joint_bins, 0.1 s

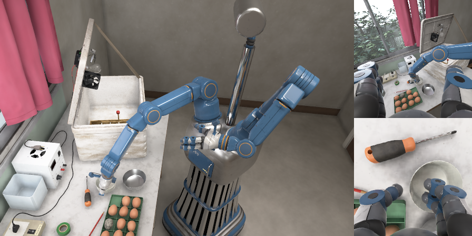R joints 9 87 -5 46 138 -40 -24, 636 -251 60, 15 -21 -97, -71 -70 4, 35, tips 0 -29 116, 15 28 117, -15 28 117. L joints 12 0 -4 138 82 64 -61, 385 93 574, 44 -89 -10, -89 -42 -15, 115, tips 0 72 116, 15 -71 117, -15 -71 117. Torso joints 265. Camera 1001 630 1357, -53 -54 -65, -75 65 7

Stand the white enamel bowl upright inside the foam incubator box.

130 134 130 119 128 126 125 78 128 128 128 128 128 128 128 128 128 128 128 128 128 128 128 128 255 128 128 128 128 128 128 128 128 128 128
